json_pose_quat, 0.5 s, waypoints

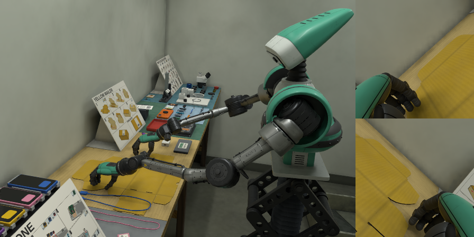R 653 -149 821, 26 4 -97, 95 18 26, 28, tips 14 26 124, 21 69 125, 4 69 125, -12 70 122, -27 72 109. L 717 149 823, 35 -5 -94, -92 17 -35, 29, tips 13 -26 124, 21 -69 125, 4 -70 125, -12 -70 122, -28 -72 109. Base. Camera 205 1251 1540, 18 -92 -33, -98 -21 6
{"right": {"position": [0.653, -0.149, 0.821], "rotation": [0.087, 0.634, 0.762, 0.099], "gripper": 0.028, "thumb": [0.014, 0.026, 0.124], "index": [0.021, 0.069, 0.125], "middle": [0.004, 0.069, 0.125], "ring": [-0.012, 0.070, 0.122], "little": [-0.027, 0.072, 0.109]}, "left": {"position": [0.717, 0.149, 0.823], "rotation": [0.120, -0.629, 0.756, -0.133], "gripper": 0.029, "thumb": [0.013, -0.026, 0.124], "index": [0.021, -0.069, 0.125], "middle": [0.004, -0.070, 0.125], "ring": [-0.012, -0.070, 0.122], "little": [-0.028, -0.072, 0.109]}, "base": [0.000, 0.000, 0.000]}

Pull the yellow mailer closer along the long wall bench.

{"right": {"position": [0.594, -0.157, 0.819], "rotation": [0.087, 0.635, 0.762, 0.098], "gripper": 0.032, "thumb": [0.016, 0.021, 0.125], "middle": [0.004, 0.068, 0.125]}, "left": {"position": [0.656, 0.133, 0.820], "rotation": [0.118, -0.630, 0.756, -0.133], "gripper": 0.034, "thumb": [0.016, -0.020, 0.124], "index": [0.021, -0.069, 0.126], "middle": [0.004, -0.069, 0.125], "little": [-0.028, -0.073, 0.109]}}
